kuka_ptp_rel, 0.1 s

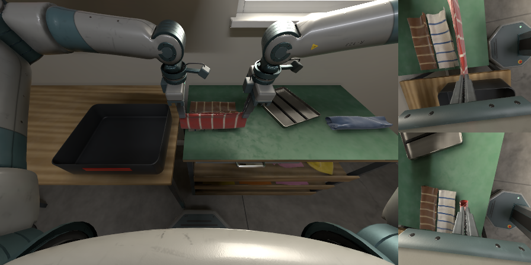R joints 122 40 -115 125 -80 73 -11, 512 -185 181, 13 0 -99, -99 0 -13, 3. L joints 108 27 -96 119 97 -84 1, 513 66 180, 12 0 -99, -99 0 -12, 3. Torso joints 635. Base. Head 0 52. Camera 131 -2 553, 61 0 -79, 0 -100 0

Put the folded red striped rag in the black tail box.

R: PTP_REL {A1 0.24, A2 -2.18, A3 0.89, A4 -0.98, A5 0.68, A6 -0.04, A7 1.21}
R: GRIP(0.0)
L: PTP_REL {A1 0.65, A2 2.24, A3 0.16, A4 0.51, A5 0.35, A6 -0.62, A7 -1.72}
L: GRIP(1.6)
